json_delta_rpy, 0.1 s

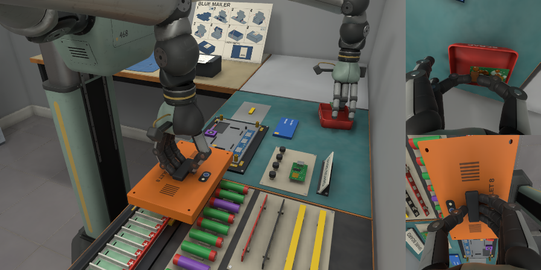R 414 -266 95, 1 1 -100, -100 0 -1, 19, tips 0 -19 145, 23 17 146, 0 17 146, -23 17 146. L 692 258 51, 2 -13 -99, -19 97 -13, 8, tips 0 15 129, 23 -78 145, 0 -11 130, -23 -77 145. Base. Camera 669 -722 467, -36 79 -50, 91 41 -1

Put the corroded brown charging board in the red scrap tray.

{"right": {"grip": 0.03}, "left": {"position": {"x": -1.8, "y": -1.6, "z": -8.4}, "grip": 0.00}}
